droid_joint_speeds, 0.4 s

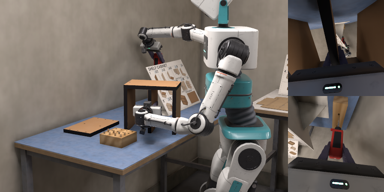R joints 106 64 -119 42 61 -91 98, 373 -808 256, -35 -60 -71, 86 -51 1, 42. L joints 22 9 -40 78 112 -63 -91, 383 -145 125, -16 -99 2, 99 -16 0, 18. Torso joints 377. Base. Camera 299 1928 605, 6 -98 -21, -100 -6 0

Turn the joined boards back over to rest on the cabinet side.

[-0.05, 0.06, 0.01, 0.11, 0.00, 0.02, 0.09, 0.75, 0.00, 0.00, 0.00, 0.00, 0.00, 0.00, 0.00, 1.00, 0.000, 0.000, 0.000, 0.000]
